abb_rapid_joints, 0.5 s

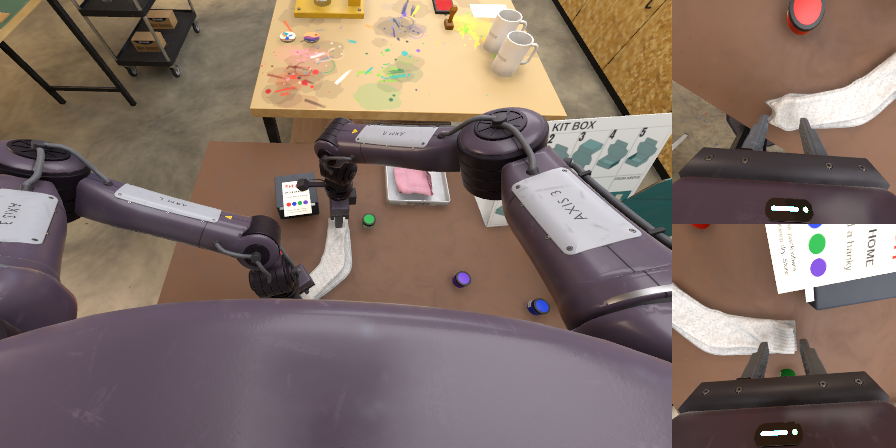R joints 76 -2 -115 57 -63 4 56, 490 16 52, -5 -1 -100, 99 11 -5, 44. L joints 69 37 -120 120 -54 -37 21, 259 111 51, 4 -7 -100, 60 -80 8, 44. Torso joints 830. Base. Camera 119 5 740, 45 2 -89, 5 -100 0
T_ROB_R: MoveAbsJ [76.2,-2.5,-115.3,56.6,-63.4,3.6,56.0], vmax, fine, tool0;
T_ROB_R: g_MoveTo 43.9;
T_ROB_L: MoveAbsJ [69.2,37.3,-119.8,120.2,-53.8,-36.6,21.3], vmax, fine, tool0;
T_ROB_L: g_MoveTo 44.2;
Set_torso [829.9];
Set_base [0.0,0.0,0.0];

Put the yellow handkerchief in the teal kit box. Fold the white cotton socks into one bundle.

T_ROB_R: MoveAbsJ [76.8,-1.9,-115.2,58.0,-63.2,2.6,56.3], vmax, fine, tool0;
T_ROB_L: MoveAbsJ [69.5,36.6,-119.3,120.3,-56.5,-35.9,23.5], vmax, fine, tool0;
